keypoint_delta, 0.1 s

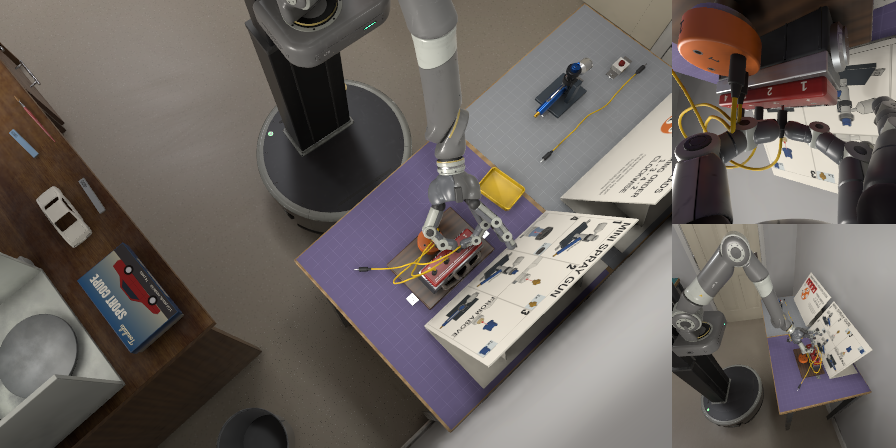R 162 1271 349, 11 55 -83, 99 0 13, 4, tips 0 -17 158, 30 106 170, 0 11 160, -30 107 169. Base. Camera 1388, -9 95 31, 100 9 0

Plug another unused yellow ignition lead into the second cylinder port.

R500499500486500498514500502t500495500i500518487m500510500r500514490
